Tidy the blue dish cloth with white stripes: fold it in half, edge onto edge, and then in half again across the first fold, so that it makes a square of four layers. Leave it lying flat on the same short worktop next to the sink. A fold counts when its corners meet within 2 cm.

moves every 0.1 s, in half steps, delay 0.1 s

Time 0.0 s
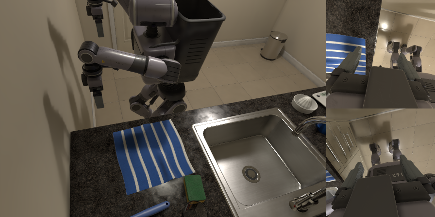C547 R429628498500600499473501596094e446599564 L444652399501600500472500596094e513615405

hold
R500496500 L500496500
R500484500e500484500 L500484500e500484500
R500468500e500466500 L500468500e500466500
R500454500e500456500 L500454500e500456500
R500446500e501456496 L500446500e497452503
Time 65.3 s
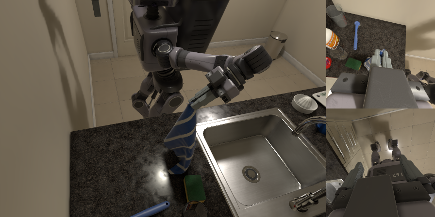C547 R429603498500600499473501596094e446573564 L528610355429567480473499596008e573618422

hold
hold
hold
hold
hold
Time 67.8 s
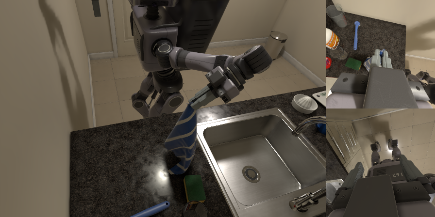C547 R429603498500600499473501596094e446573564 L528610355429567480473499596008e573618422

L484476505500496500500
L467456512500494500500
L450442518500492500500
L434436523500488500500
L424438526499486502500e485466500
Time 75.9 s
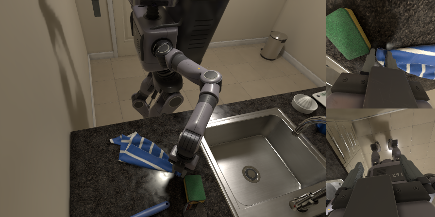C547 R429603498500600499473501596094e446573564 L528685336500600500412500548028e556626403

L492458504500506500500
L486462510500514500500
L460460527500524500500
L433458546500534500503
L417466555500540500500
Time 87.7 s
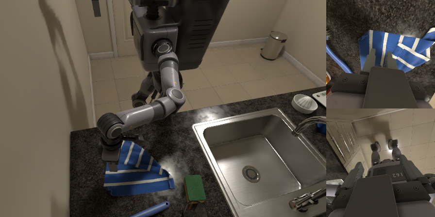C547 R429603498500600499473501596094e445573564 L467675339499600492494508600028e518639389

L513506571515454500500
L508508547511470499500
L503506524506484500500
L499504510
hold
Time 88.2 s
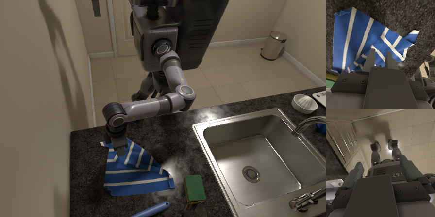C547 R429603498500600499473501596094e445573564 L469676352500600500464500593028e529636390

hold
L501500498502498501500
L501504498500492500500
L500508500500482500500
L498516499500464500500
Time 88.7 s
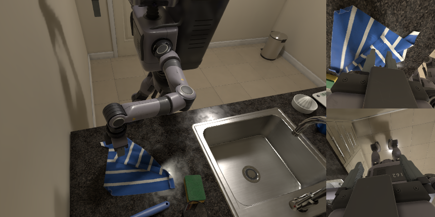C547 R429603498500600499473501596094e445573564 L469676352500600500460500592028e529636390

L499522497500448500500
L499526496500440500500
L499524496502440501500
L497522497502446501500
L497520497500454500500
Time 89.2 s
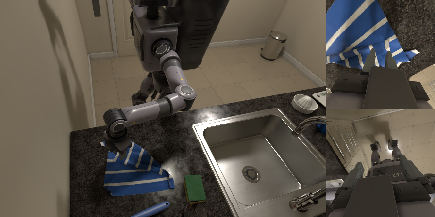C547 R429603498500600499473501596094e445573564 L469682351500600500422500563028e529636390

L499516497500466500500
L500508500500480500500
L500502500500490500500
L500500500
hold
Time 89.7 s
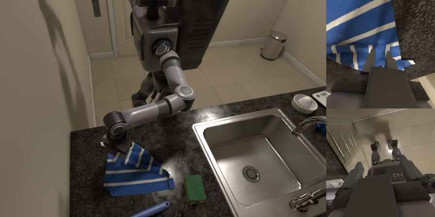C547 R429603498500600499473501596094e445573564 L469685351500600500410500543028e529636390

hold
L500504500
L500512500
L500518500
L500520500
L500520500
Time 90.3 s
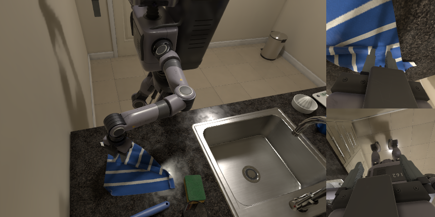C547 R429603498500600499473501596094e445573564 L468688351500600500410500544028e529636390

L500516500
L500510500
L500506500
L500506500500500500497
L500506500500500500509
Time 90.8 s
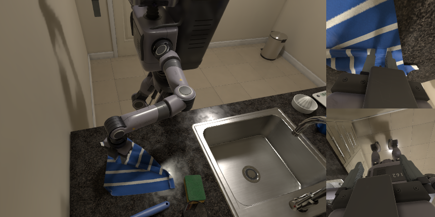C547 R429603498500600499473501596094e445573564 L469691351500600500410500544028e529636390

hold
L500504500
L498506499500500500494
L497504501
L495504503500500500490
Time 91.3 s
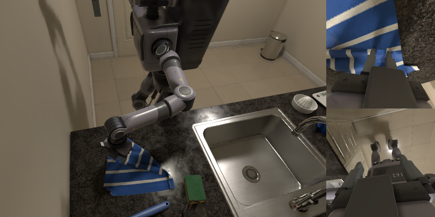C547 R429603499500600499473501596094e445573564 L468692351500600500410500544027e529637390

L492504504500500500490
L492504504
L493506502500500500492
L493506502502500501492
L493504502502500501492
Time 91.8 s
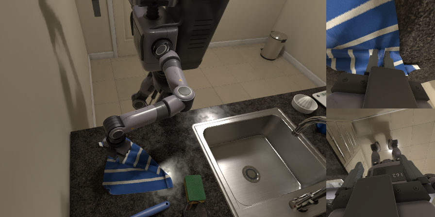C547 R429603499500600499473501596094e445573564 L467692352500600500410500543017e529637390

L493504502
L495506503500500500493
hold
L497506501
hold
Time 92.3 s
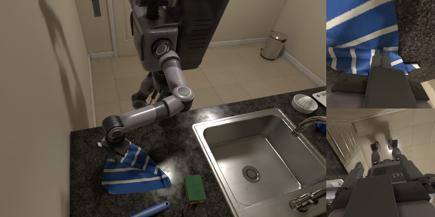C547 R429603499500600499473501596094e445573564 L466691352500600500410500543004e528637390

hold
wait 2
L501498504
L501488509
L508470515500502500500
L512454523
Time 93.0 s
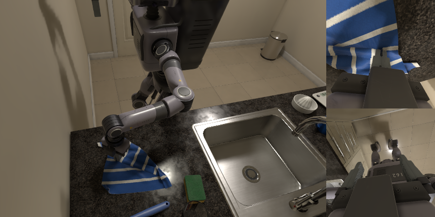C547 R429603498500600499473501596094e445573564 L466691353500600500410500543004e528637390

L517452524500506500500
L517462524500512500500
L513476517501512498500
L509486511501508498500
L504494506500504500500
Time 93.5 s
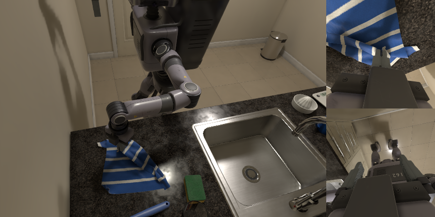C547 R429603498500600499473501596094e445573564 L470680359500600500413500550004e534633392

hold
hold
hold
L508492507502504501500
L520482517500510500500
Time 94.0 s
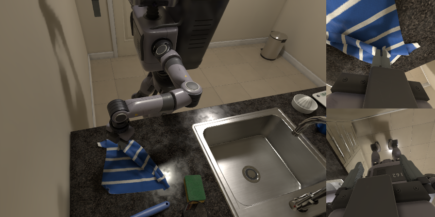C547 R429603498500600499473501596094e445573564 L470679360500600500414500551004e535632392

L540468534500518500500
L556462549500528500500
L564470556500534500500
L567486559500538500500
L571500561502544501500e575472553
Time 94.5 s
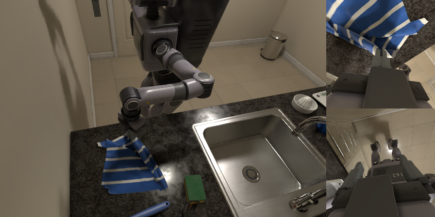C547 R429603498500600499473501596094e445573564 L482672369500600500426500567004e548623398

L573506561502548501500
L573510559500548500500
L570514558500548500500
L568524555501546498500
L565534552501544498500
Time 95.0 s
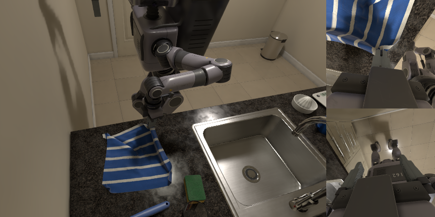C547 R429603498500600499473501596094e445573564 L501674385499600500460500592004e567617415

L557540545500540500500
L549542537500536500500
L534532526500526500500
L520520515500514500500
L508510507501506498500
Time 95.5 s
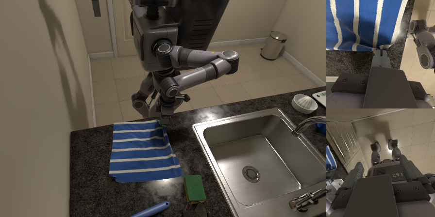C547 R429603498500600499473501596094e445573564 L515683396500600500494500600004e578618430

hold
L500500500
hold
L500500500
L501510503e504508501
L504518506
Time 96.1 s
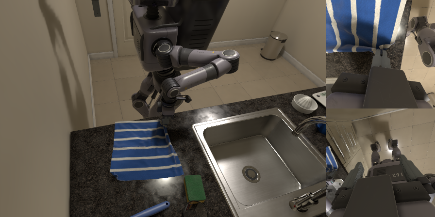C547 R429603498500600499473501596094e445573564 L516684397500600500496500600004e579618431

L505516504
L503510503499500502526
hold
L500502500500500500500
hold
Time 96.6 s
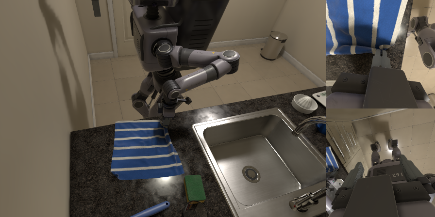C547 R429603498500600499473501596094e445573564 L517688398500600500497500600004e580620432

hold
hold
L500498500
L502488501
L503474499
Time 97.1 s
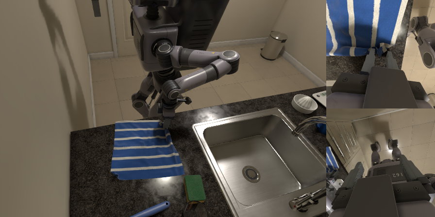C547 R429603498500600499473501596094e445573564 L517687398500600500497500600030e579620432

L492444487500506500500
L476422469500512500500
L461432452500518500500
L451458438498522499500e459504430
L441474422496528501500
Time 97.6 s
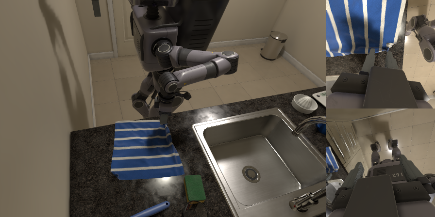C547 R429603498500600499473501596094e445573564 L511672390500600500506500600030e576617427

L432480411493530502470
L427484405493532502500
L427490405491532501500
L431498408491532503500
L434506412491530503500
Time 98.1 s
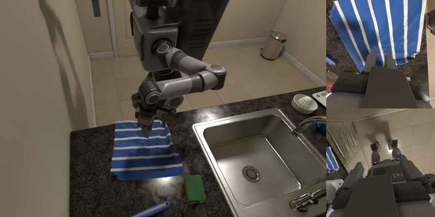C547 R429603498500600499473501596094e445573564 L493668367498600496534505594010e559621406

L435516414488530505500
L436524417488530505500
L443530423488526505500
L450532434490522505500
L465524453492516506500
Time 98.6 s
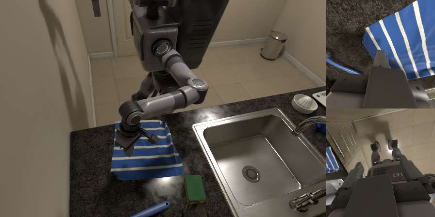C547 R429603498500600499473501596094e445573564 L476674346492599489556513582000e541629394

L480516471495510503500
L492508485496504501500
hold
hold
hold
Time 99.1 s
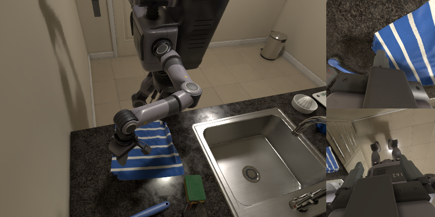C547 R429603498500600499473501596094e445573564 L472677340490599487561517577000e535633392

L500500500
L500502500500502500500
L499512497505506497500
L499526496509510492500
L496546492514512488500
L495556490515512486500
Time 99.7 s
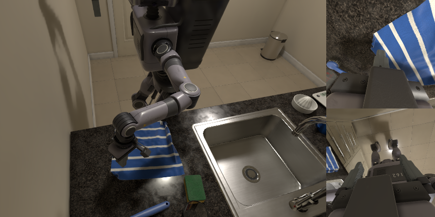C547 R429603498500600499473501596094e445573564 L472680340492599490565513575000e532634391

L494550492512508489500
L494534492507502492500
L492520491
L487512489
L483506486500500500500
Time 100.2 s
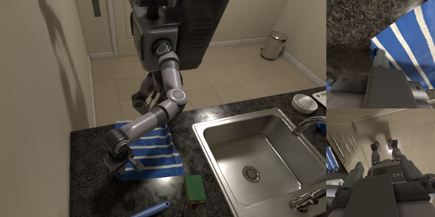C547 R429603498500600499473501596094e445573564 L471691337500600500569500572000e521641389

L482500484
L483498482
L484500484
L488500490
L492502493
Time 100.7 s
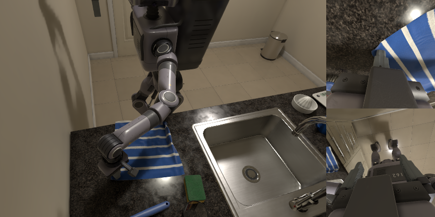C547 R429603498500600499473501596094e445573564 L466691333500600501569500572000e512643389

hold
hold
hold
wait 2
L500504500
hold
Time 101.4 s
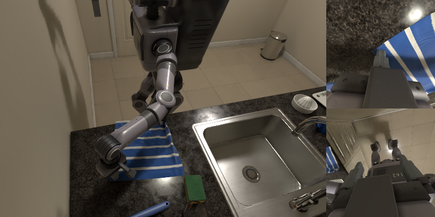C547 R429603498500600499473501596094e445573564 L465692333500600500569500572000e510643389

L500504500
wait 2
L496502494499500502500
L491502489496500505500
L483504482494500506500
L480502477491500508500
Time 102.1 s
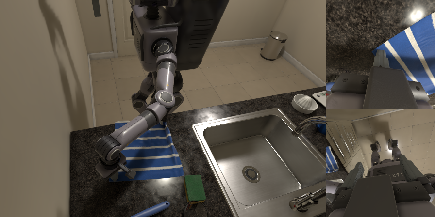C547 R429603498500600499473501596094e445573564 L464692332498600499569502572000e509643389

L474502475489500509500
L475500473488500511500
L475500473491500510500
L477500474491500510500
L483500482491500508500
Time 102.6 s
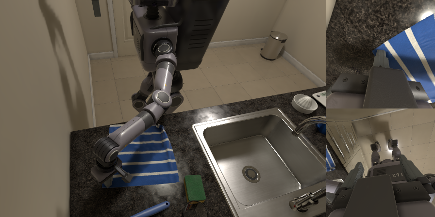C547 R429603498500600499473501596094e445573564 L459692325491599490568513572000e505643390

L491500489
L496500494
L497500497499500502500
hold
hold
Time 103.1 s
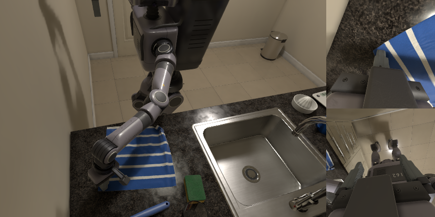C547 R429603498500600499473501596094e445573564 L456692322487598487568519571000e503643390

L501482503
L504460506503502499500
L513440517504502495500
L525432533506500494500
L546436554506500494500
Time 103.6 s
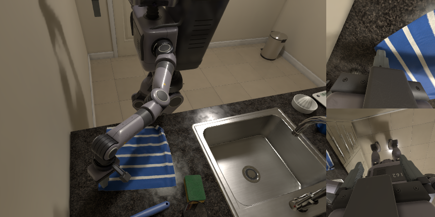C547 R429603498500600499473501596094e445573564 L457684324488599488569517571000e504641390

L561446572506500496500
L574456589506500494500
L582464604508500494500
L582478610508500494500e626448534
L579490607510500495500e608452543
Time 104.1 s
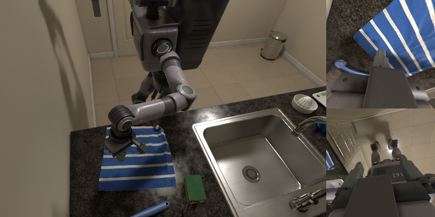C547 R429603498500600499473501596094e445573564 L474670344493599492569510571000e533633391

L575500606510500495500
L573506605508500494500
L573508605508500494500
L571508605508500496500
L571512600505500497500
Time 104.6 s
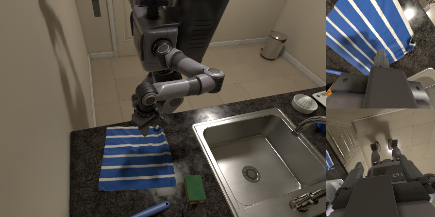C547 R429603498500600499473501596094e445573564 L494669371498600497570503572000e559622406

L570516596505500497500
L564528583
L555542566e551508571
L540544546e537514554
L524532529
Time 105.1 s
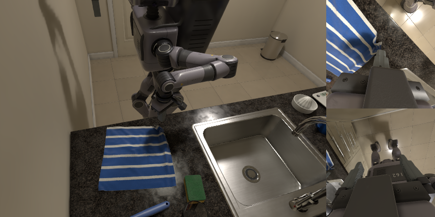C547 R429603498500600499473501596094e445573564 L511675394500600500570500572000e577620426

L512518514
L504506506
hold
hold
hold
L497508491
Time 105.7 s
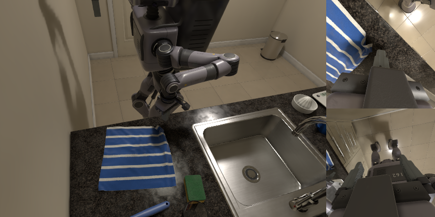C547 R429603498500600499473501596094e445573564 L515680398500600500570500572000e579622431

L492522479
L490532474
L491534476
L494532486
L496528494
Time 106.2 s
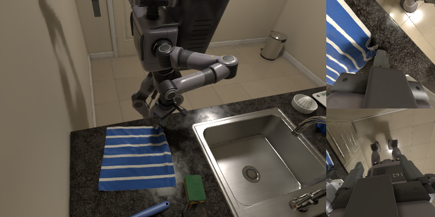C547 R429603498500600499473501596094e445573564 L513686394500600501570499572000e577622426

L498520499
L500510500
L502504501
L500502500
L500502500
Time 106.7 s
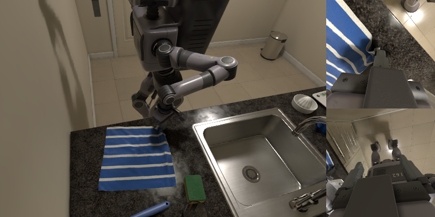C547 R429603498500600499473501596094e445573564 L513690393500600500570499572000e576623425

L500502500
L506502502
L511502504
L522502505
L529502507500498500500
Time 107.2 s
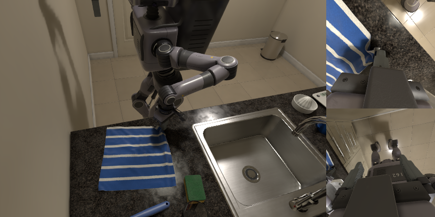C547 R429603498500600499473501596094e445573564 L514691393500600500570500572000e577622426

L532504510
L534504511
L527502507
L518502504
L510502503
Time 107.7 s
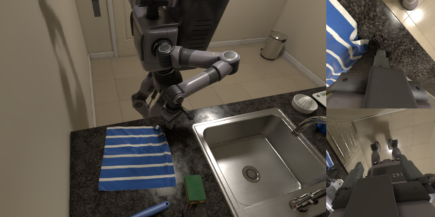C547 R429603498500600499473501596094e445573564 L522691395500600500569500572000e581621434

hold
hold
hold
L503486499500496500500e504510506
L503468497500490500500e509542505
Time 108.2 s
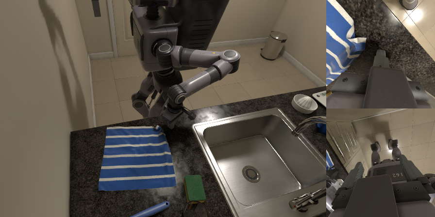C547 R429603498500600499473501596094e445573564 L523691396500600500569499572000e582621436

L505452485500480500500e505538497
L505444466503468499500e493508481
L501450437505458497500
L496462413508454496500
L493476397508454496500
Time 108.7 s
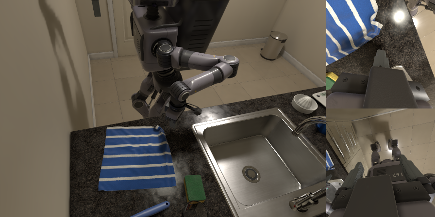C547 R429603499500600499473501596094e445574564 L524679386501600502547497588000e581625432

L492486393508454496500
L492496393507454498500
L494506393507454498500
L494516393507456498500
L495524398506460500500
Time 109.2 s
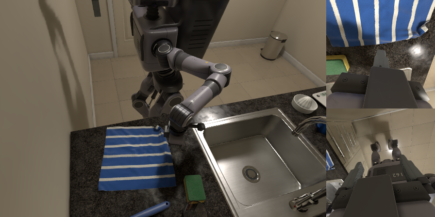C547 R429603498500600499473501596094e446574564 L522677358500599511506489599000e566623412

L496534413504470499500
L499540430503482499500
L499540456498492499500
L500536479
L500528500498500499500
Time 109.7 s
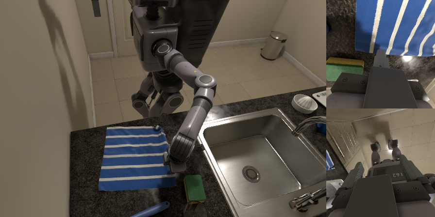C547 R429603498500600499473501596094e446574564 L521686340498599515486485598000e551628399

L497520516
L493512534
L493504548
L492500556
L491500560e542494532
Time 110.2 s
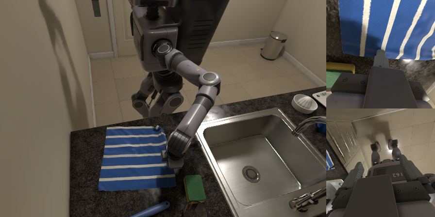C547 R429603498500600499473501596094e445574564 L520690348498599514486486598000e555627402

L491500562
L488500563
L489500561
L490500558
L492500546
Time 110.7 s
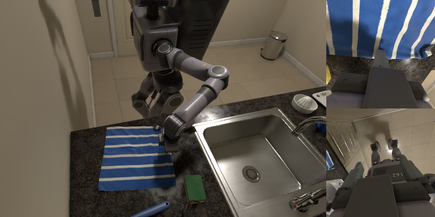C547 R429603498500600499473501596094e445573564 L517690364498599513486486598000e565625410

L494500532
L496500518
L498500506
hold
hold
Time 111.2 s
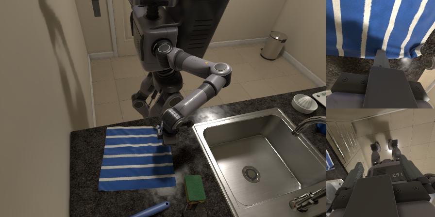C547 R429603498500600499473501596094e445573564 L516690370498599514486486598000e567623413

hold
L496500511
L493502523
L491502535
L491502541
L490500545
